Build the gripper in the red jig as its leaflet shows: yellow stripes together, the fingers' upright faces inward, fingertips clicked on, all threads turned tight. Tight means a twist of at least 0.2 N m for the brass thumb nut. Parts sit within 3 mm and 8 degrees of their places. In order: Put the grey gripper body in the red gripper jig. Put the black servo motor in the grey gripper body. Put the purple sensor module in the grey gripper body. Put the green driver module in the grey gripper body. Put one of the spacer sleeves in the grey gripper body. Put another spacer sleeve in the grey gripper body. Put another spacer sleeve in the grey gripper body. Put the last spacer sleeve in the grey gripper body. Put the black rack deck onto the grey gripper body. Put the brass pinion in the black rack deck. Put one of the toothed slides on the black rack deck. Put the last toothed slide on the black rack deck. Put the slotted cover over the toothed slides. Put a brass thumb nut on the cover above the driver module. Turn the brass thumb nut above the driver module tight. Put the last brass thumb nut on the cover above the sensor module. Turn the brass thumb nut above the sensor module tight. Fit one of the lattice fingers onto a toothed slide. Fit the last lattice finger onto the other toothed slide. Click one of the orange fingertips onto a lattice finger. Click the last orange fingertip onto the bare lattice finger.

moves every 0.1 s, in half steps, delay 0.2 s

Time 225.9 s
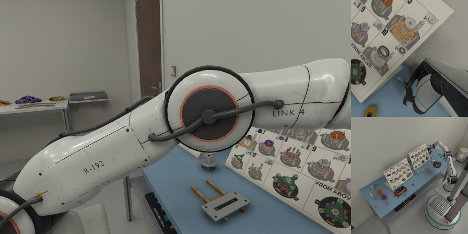C515 R632586325500600499571500571000t524552654i526578656m509563590r486558581l469559573e510513311

R443404475497508497500
R429416477495510497500r500502499
R418432482495512497500
R409440487495512497500
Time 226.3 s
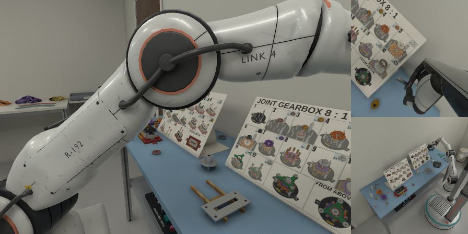C515 R623566319503600498575499566000t524552654i526578656m509564589r486560580l469560572e500500311

R399454496498510499500
R394466507500508500500
R391484527501506502500
R394500545503504503500
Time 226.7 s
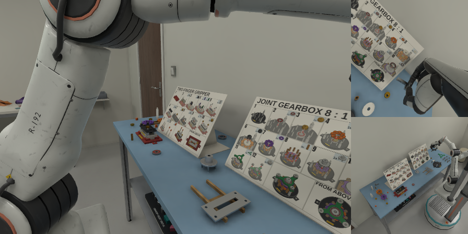C515 R601554317507600496581497559000t524552654i526578656m509564589r486561579l469560572e471479314

R399516562506504507500
R404528571509502508500
R412530571506502507500
R421524560504504505500
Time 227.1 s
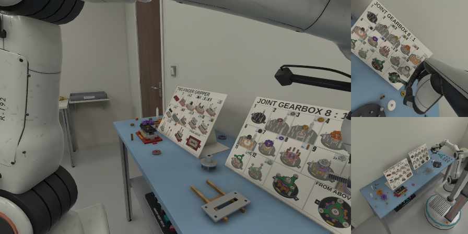C515 R582556327505600498583496556000t524552654i526578656m509564589r486561579l469560572e455473318

R440516544502504506500
R455512532502504506500
R474506518
R490502507
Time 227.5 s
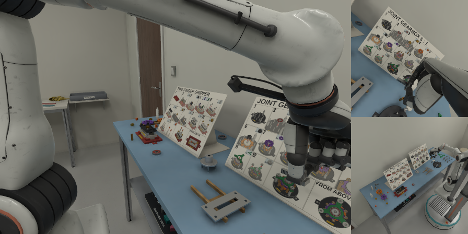C515 R565561339502600500585498553000t524552654i526578656m509564589r486561579l469560572e438470321

hold
hold
hold
hold
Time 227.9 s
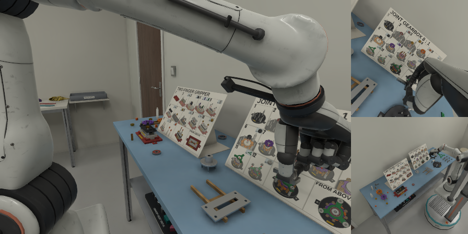C515 R564561340501600501585498553000t524552654i526578656m509564589r486561579l469560572e438470321

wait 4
B500504500
B499511500
B498518500
B497525500
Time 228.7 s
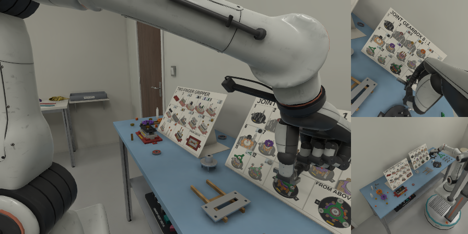C515 R564561340501600501585498553000t524552654i526578656m509564589r486561579l469560572e438470322

R498498501 B497532500
B496538500
B495543500
B495548500
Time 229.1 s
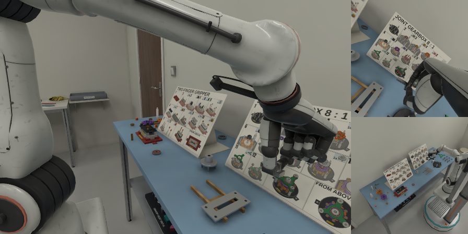C515 R558561349501600501585498553000t524552654i526578656m509564589r486561579l469560572e432470330

B495554500
B494558500
B493562500
B493566500
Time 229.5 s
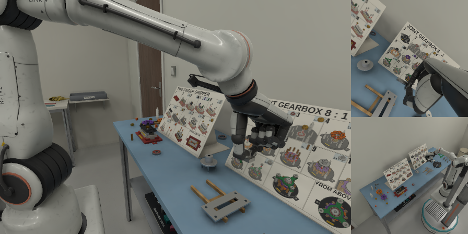C515 R545561369501600501585498553000t524552654i526578656m509564589r486561579l469560572e417470354

B493568500
B493570501
B493570501
B493572500
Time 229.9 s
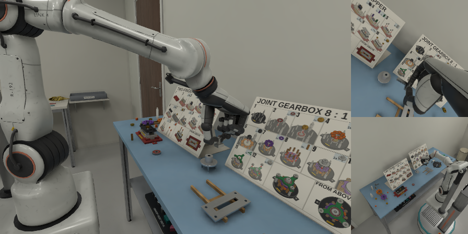C515 R532561391501600501585498553000t524552654i526578656m509564589r486561579l469560572e405470372

B492573500
B492571500
B493568500
B493566500
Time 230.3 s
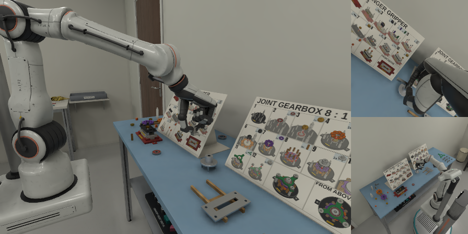C515 R515561417501600501585499553000t524552654i526578656m509564589r486561579l469560572e388470399

B493564500
B494562500
B494557500
B495551500
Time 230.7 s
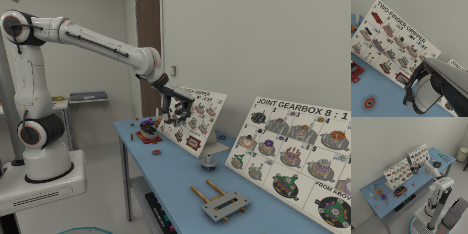C515 R499561442501600501585499553000t524552654i526578656m509564589r486561579l469560572e373470423

B495545500
B496540500
B496534500
B497528500
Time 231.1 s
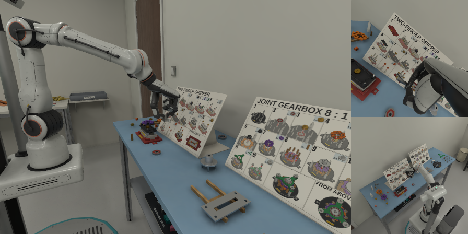C515 R486561461502600501585498553000t524552654i526578656m509564589r486561579l469560572e360470442

B498520500
B499513500
B500506500
hold
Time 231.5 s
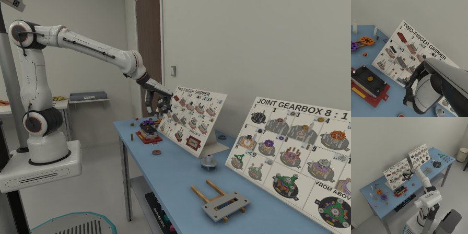C515 R479561472502600500585498553000t524552654i526578656m509564589r486561579l469560572e353470453

Rt503508496
hold
hold
hold
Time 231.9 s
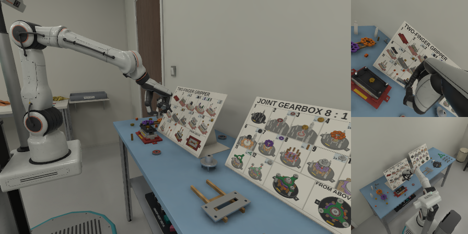C515 R479561473501600501585498553000t524552654i526578656m509564589r486561579l469560572e353470454

hold
hold
R485492515500502500500
R469488532500506500500
R454488551499510498500
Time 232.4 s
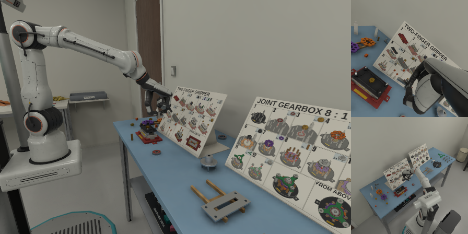C515 R479561473501600501585498553000t525552654i526578656m509564589r486561579l469560572e353470454

R446496559501512498500
R449512556502514499500
R462532542501512502500
R477558527501508502500
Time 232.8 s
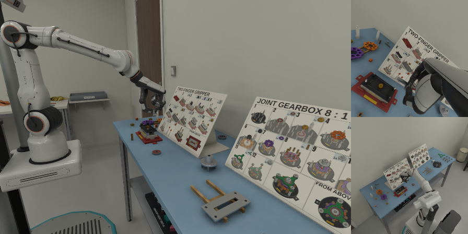C515 R470560483502600501588497547000t525552654i526578656m509564589r486561579l469560572e342471454

R488572516
R494566508502502499500
R497546503
R499522498
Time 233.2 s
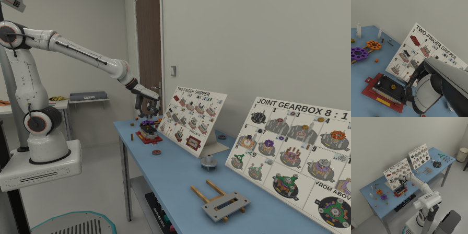C515 R464571490502600501591498541000t525552654i526578656m509564589r486561579l469560572e340471453

R499508498500500500500
hold
hold
hold
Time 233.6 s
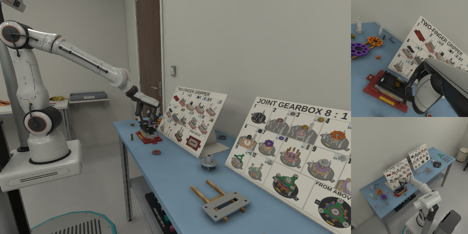C515 R464578490502600501591498541000t525552654i526578656m509564589r486561579l469560572e342471453

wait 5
R502502499499498498500
R502504499501498498500
R499504498
R499504498
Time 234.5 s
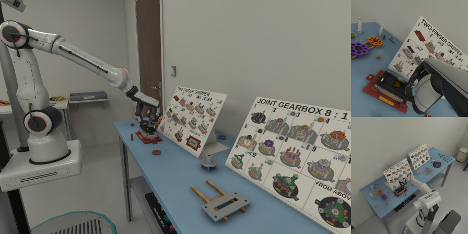C515 R464578490503600501591497542000t525552654i526578656m509564589r486561579l469560572e342471453

R500504500
R500504500
R498504499
R498504499
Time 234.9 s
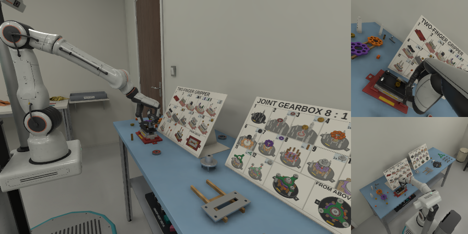C515 R465579490503600502591497542000t525552654i526578656m509564589r486561579l469560572e343471453

hold
R498502499
R498504499
hold
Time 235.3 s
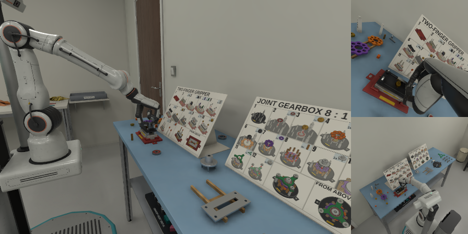C515 R464580490503600502591496542000t525552654i526578656m509564589r486561579l469560572e343471453

R498502499
R498502499
R500504500
R500504500t501508497
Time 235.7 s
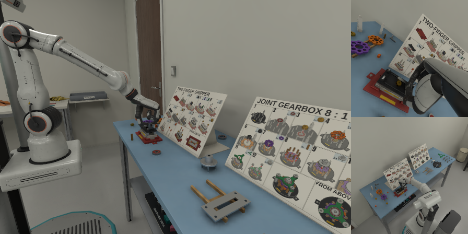C515 R464581490503600501591497542000t525552654i526578656m509564589r486561579l469560572e343471453

R500502500
R500502500
R500502500499498498500
R499502498
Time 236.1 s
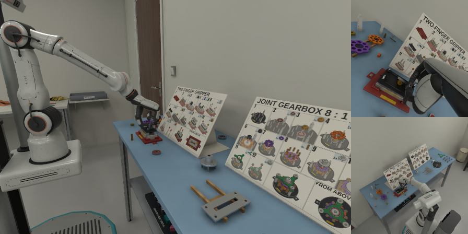C515 R464582490503600502591497542000t525552654i526578656m509564589r486561579l469560572e344470453

R499502498500500500500
hold
hold
Rt501506497i501494497
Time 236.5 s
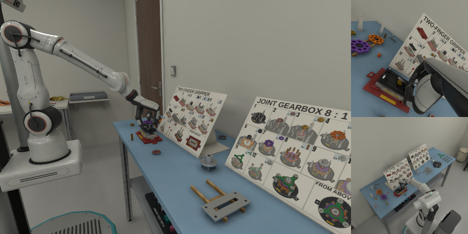C515 R464582490504600501591496542000t524551654i526578656m509564589r486561579l469560572e344470453

Rt500502499i500498499
Rt500499500i500501500
Rt500499500
Rt500498500i500502500
Rt500498500i500502500
R500500500t500495500i499507500m500499503r500499502l500499502
Rm500499508l500500504
Rt500499501m500499508r500497508l501498504
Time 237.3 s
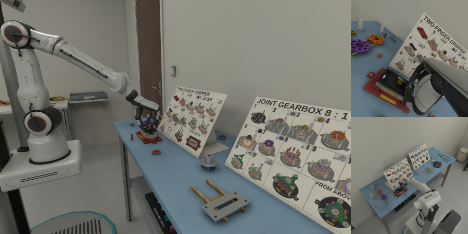C515 R464582490504600501591496542002t524549654i526580657m509564589r486561579l469560572e344470453

Rm500500509r500498505l501497508
Rr500496506l501498505
Rr500497505l500500504
Rm499500503r500498504l501500502
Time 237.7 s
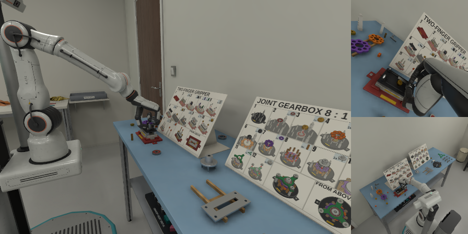C515 R464582490504600501591496542007t524547655i525587657m509563598r486558586l469557578e344470453

Rr500500503l501500502
Rm500500503r500501502
R499498498m500500502r500501502l500499502
R499488498m500499502
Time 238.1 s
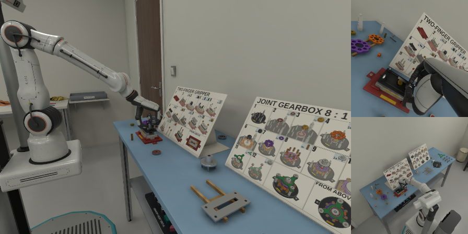C515 R464582490504600501591496542006t524547655i525587657m509563603r486555591l470557583e344470453

R499474498t500497500i500502500r500501502
R500458500t500496500i499503500
R502444506t500496500
R507428523
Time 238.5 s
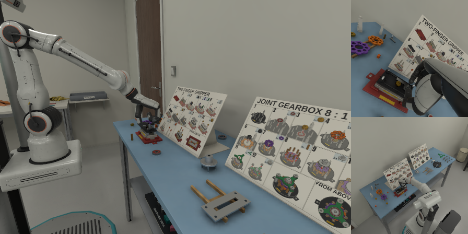C515 R464579490504600502591496542008t524546655i525588657m509562605r486557594l469555584e343471453

R514420542499500502500i500501500
R522414562
R528414577
R529414585501500502500
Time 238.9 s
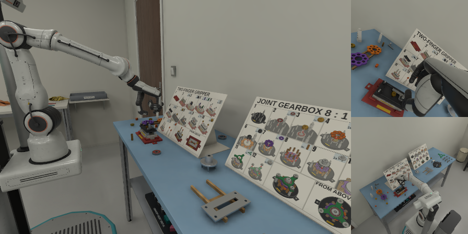C515 R467560498503600501591497542012t524543655i525590657m509562605r486557594l469555584e341471452

R529414587501498502500
R532418591
R535430594500498500500
R545448599500498500500
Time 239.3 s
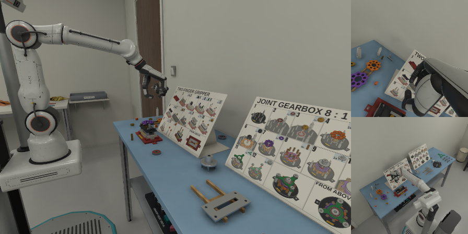C515 R474542518502600500590498543012t524543655i525591657m509562605r486557594l469555584e351470455

R556468601
R566486600502496499500
R570498599
R572508598
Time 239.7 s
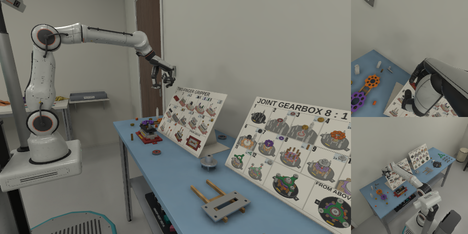C515 R485534540501600499590500544012t524543655i525591657m509562605r486557594l469555584e369473466

R571512594504500499500
R569516588
R564520579
R557522569504498499500
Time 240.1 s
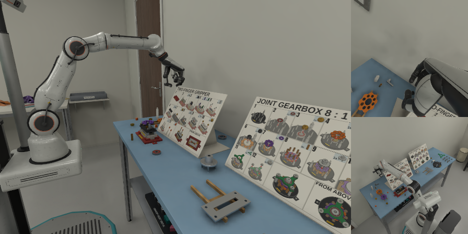C515 R499536559500600499590501544012t524543655i525591657m509562605r486557594l469555584e384481479

R550524559
R543528548
R530532533501500498500
R518538520
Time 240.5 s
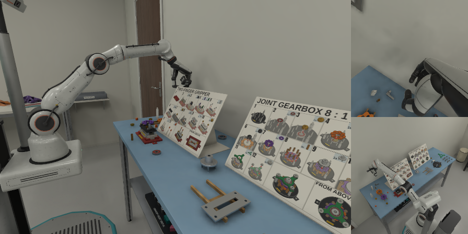C515 R510542574499600499589501545012t524543655i525591657m509562605r486557594l469555584e401498493

R509546508
R502556499
R501562496
R499564496
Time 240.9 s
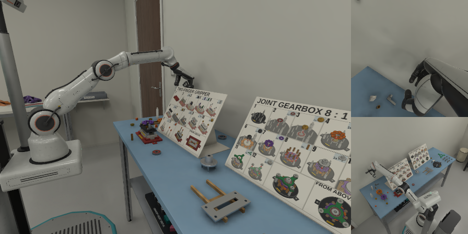C515 R514553578500600499589501545012t524543655i525591657m509562605r486557594l469555584e405504497

R499564498
R499564498
R499564498
R499560496
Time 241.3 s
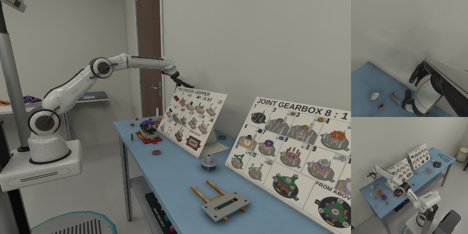C515 R514566578500600500589500545012t524543655i525591657m509562605r486557594l469555584e404503496

R499548496
R499536498
R499516498
hold
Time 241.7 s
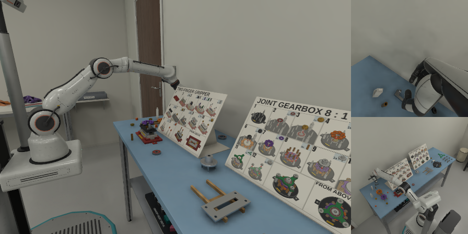C515 R514578578500600500589500545012t524543655i525591657m509562605r486557594l469555584e404503496

R499496496
hold
hold
hold
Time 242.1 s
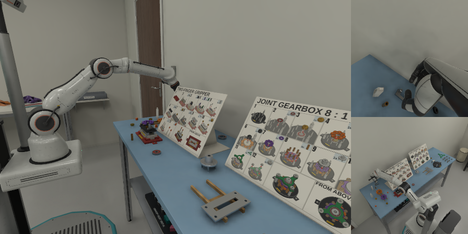C515 R514580578500600500589500545012t524543655i525591657m509562605r486557594l469555584e404503496

hold
hold
hold
R499496496
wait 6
R496516501
R493538504
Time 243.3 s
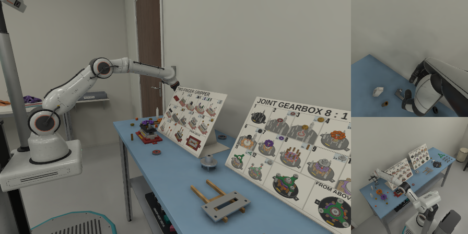C515 R514579578500600500589500545012t524543655i525591657m509562605r486557594l469555584e404503496

R492558502501500502500
R496564501
R499552498
R499536498
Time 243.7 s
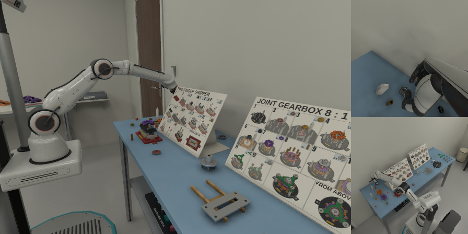C515 R513589579499600500589501545012t524543655i525591657m509562605r486557594l469555584e405504497

R499514498
hold
hold
Rt500504500i500497500
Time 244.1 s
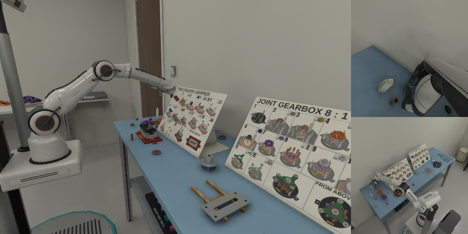C515 R513596579499600500589501545012t524543655i525591657m509562605r486557594l469555584e406506498

Rt500506500i500495500
Ri501495500
Ri501494500m500500501
Rt500502500i501494500
Rt500502500i500494500
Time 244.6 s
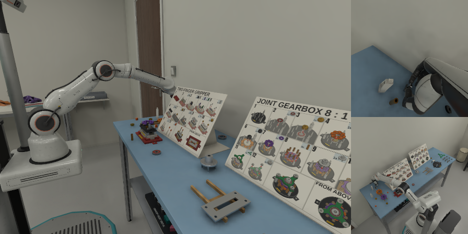C515 R513596579499600500589500545005t524548655i525587657m509562605r486557594l469555584e406506498

Rt500503500i500494500
Rt500504500i501494500
Rt500504500i500499499
Rt500501499i500497498m500500499r500500499
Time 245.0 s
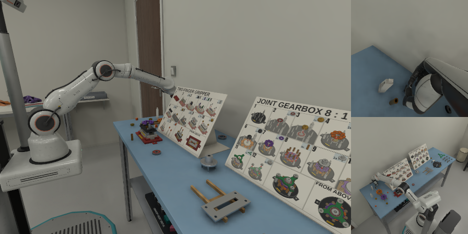C515 R513596579500600500589500545000t524550655i526580658m509561605r486557594l469555584e406506498

Rt501504497i501494496m500500496r500500496l501501497
Rt501507496i502490495m500499495l501501496
Rt501508496m500500495r500500496
Rt501509496i501491496m500500495r500500496l501501496
